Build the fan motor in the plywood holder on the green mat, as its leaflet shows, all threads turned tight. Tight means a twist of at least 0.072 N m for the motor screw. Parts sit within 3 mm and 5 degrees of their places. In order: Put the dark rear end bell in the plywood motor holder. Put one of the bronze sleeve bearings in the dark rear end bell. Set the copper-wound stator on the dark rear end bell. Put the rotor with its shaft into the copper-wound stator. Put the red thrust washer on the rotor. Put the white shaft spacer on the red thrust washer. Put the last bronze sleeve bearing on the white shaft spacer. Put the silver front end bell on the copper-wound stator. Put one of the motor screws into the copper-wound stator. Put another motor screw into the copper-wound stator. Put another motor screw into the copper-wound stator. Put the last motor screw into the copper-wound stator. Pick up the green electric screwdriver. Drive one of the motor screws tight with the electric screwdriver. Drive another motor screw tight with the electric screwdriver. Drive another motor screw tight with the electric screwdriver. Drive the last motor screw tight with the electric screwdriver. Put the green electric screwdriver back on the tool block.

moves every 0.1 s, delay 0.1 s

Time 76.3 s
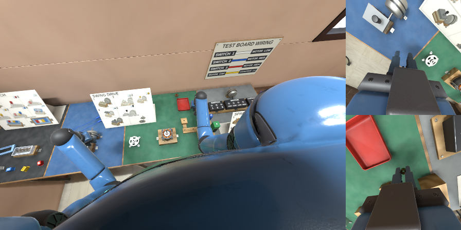C562 R545709371502598517599500490014e542649281 L373675294488598517583500556022e430650230

R467479468500496500500
R466479467499496500500
R465479467499496501500
R465479468499495501500
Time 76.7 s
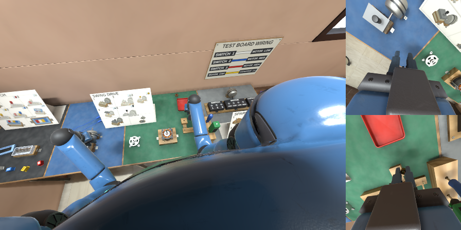C562 R529698357501598518600499496014e540651269 L373675294488598517583500556022e430650231

R466479468500495500500
R466479468500496500500
R465480467499496501500
R464482466499496501500
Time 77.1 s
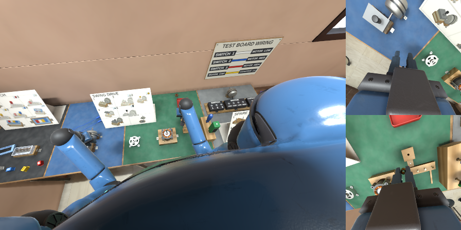C562 R513689342500598518600499503014e541652260 L373675294488598517583500556022e430650230

R463486466499496501500
R463488466499495501500
R464492466499495500500
R466495468500496500500
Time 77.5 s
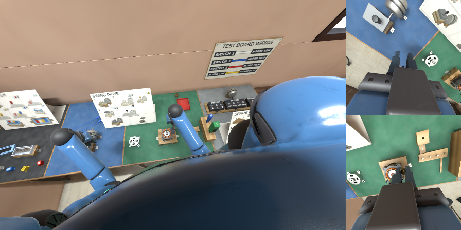C562 R497682328499598518600500509014e543652257 L373675294488598517583500556022e430650231

R472497474500497501500
R481499482499498501500
R489501490
hold
